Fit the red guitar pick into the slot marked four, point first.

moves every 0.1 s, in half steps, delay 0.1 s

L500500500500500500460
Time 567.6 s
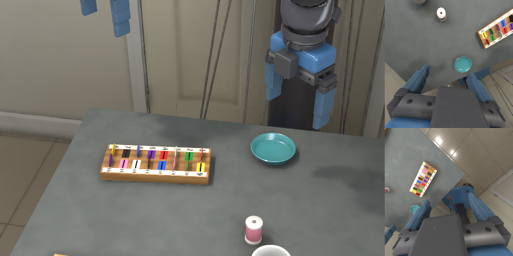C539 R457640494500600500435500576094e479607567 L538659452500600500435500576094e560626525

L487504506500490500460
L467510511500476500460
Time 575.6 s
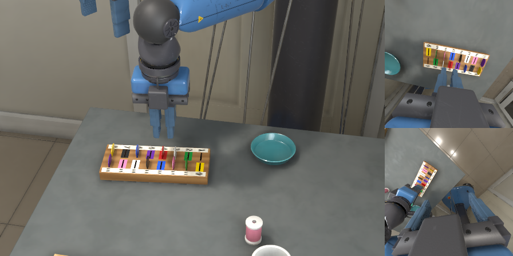C539 R457640494500600500435500576094e479607567 L483679465500600500400500508014e542622519

L531448481
L515478491
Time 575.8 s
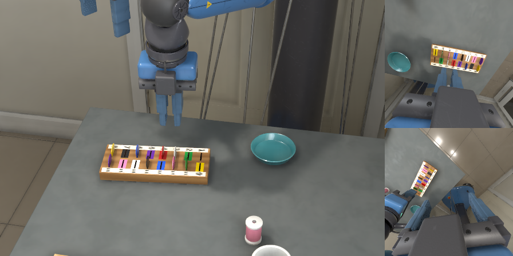C539 R457640494500600500435500576094e479607567 L486671463499600500400499508014e543622519

hold
hold
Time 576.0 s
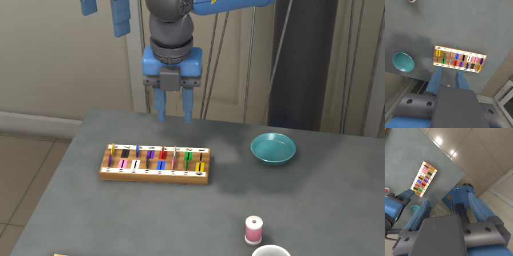C539 R457640494500600500435500576094e479607567 L487670462500600500400500508043e544622518

hold
hold
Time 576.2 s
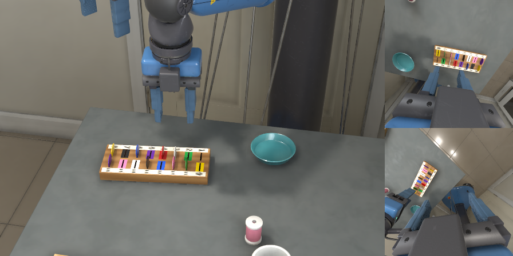C539 R457640494500600500435500576094e479607567 L487670462500600500400500508045e544622518

hold
hold
